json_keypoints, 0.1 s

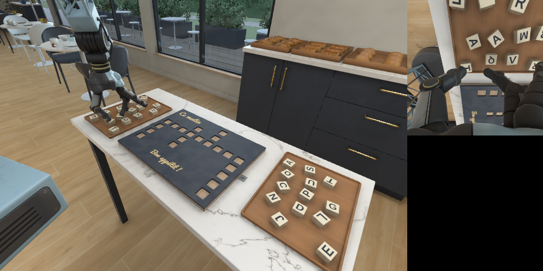R 595 180 77, 1 0 -100, 92 -39 1, 37, tips 0 -31 176, 30 125 157, 0 29 178, -30 121 160. Camera 58 -404 485, 76 29 -58, 36 -93 1
{"arm": {"points": [594.2, 180.5, 196.8, 568.5, 191.4, 76.6, 621.4, 169.0, 77.0], "thumb": [0.0, -31.5, 175.9], "index": [30.3, 124.6, 156.8], "middle": [0.0, 29.3, 177.9], "ring": [-30.3, 121.4, 160.0]}}

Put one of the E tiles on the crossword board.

{"arm": {"points": [598.0, 213.3, 196.6, 577.9, 232.7, 76.4, 619.2, 192.9, 76.8], "thumb": [0.0, -31.4, 175.6], "index": [30.3, 125.0, 156.6], "middle": [0.0, 29.4, 177.8], "ring": [-30.3, 126.4, 156.0]}}
